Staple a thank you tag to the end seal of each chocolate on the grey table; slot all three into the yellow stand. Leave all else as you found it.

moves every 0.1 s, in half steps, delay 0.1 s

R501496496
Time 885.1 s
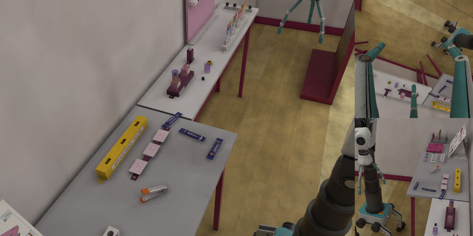C543 R622659549500600500447500415175t500404700i583548700m417548700e702592504

R492496493500498500500
R483492489500496500500
R461488482500490500500
R439482475500484500500
R413476466500478500500
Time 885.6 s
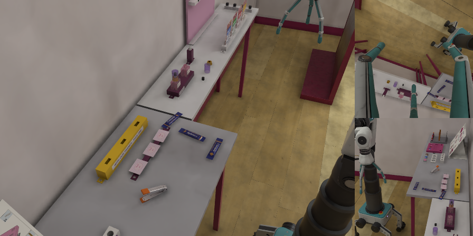C543 R619658548500600500449500414175t500404700i583548700m417548700e700593505

R394472458500474500500
R383468454500470500500
R381468451500470500500
R379466451500470500500
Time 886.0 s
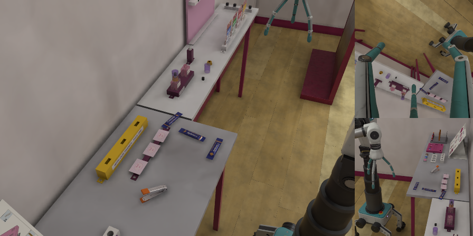C543 R603654542500600500463500407175t500404700i583548700m417548700e688601515

R379468451500470500500
R379466451500470502500e374532540
R381468451500470500500e384506532
R382466450500468500500e391482524
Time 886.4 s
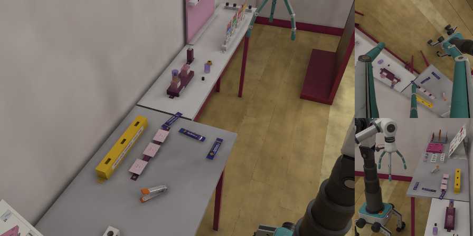C543 R581649534500600500480500402175t500404700i583548700m417548700e665611524

R381466451500468500500e391466518
R381466451500468502500e394452511
R381466451500470502500
R381466451500470502500
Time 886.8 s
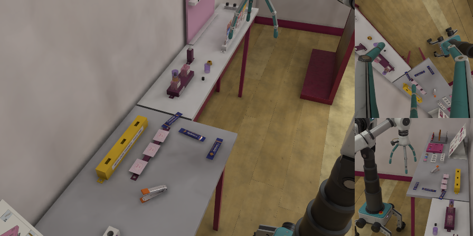C543 R560644526501600500499500400175t500404700i583548700m417548700e644606528

R381468451500470502500e403424489
R381470451500470502500e412398481
R383464452502470502500e412400472
R384466450500470502500e400432467
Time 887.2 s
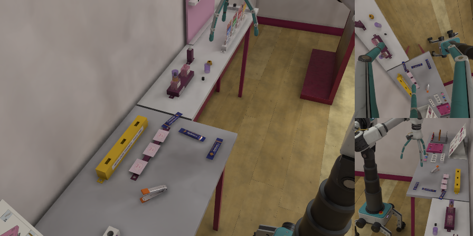C543 R539638518501600500518499402175t500404700i583548700m417548700e625594526

R381468451500470502500e395446460
R379468453500470502500e394456454
R381466453500470502500e390466447
R389468453500470502500
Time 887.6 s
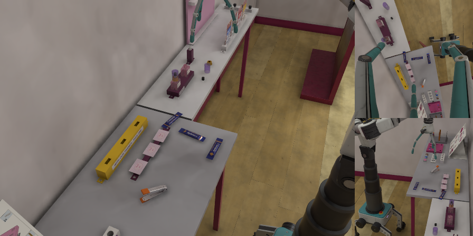C543 R518633510501600500535499406175t500404700i583548700m417548700e606583519

R398472457500474502500
R418478465500478502500
R443482474500486502500
R468488485502492502500
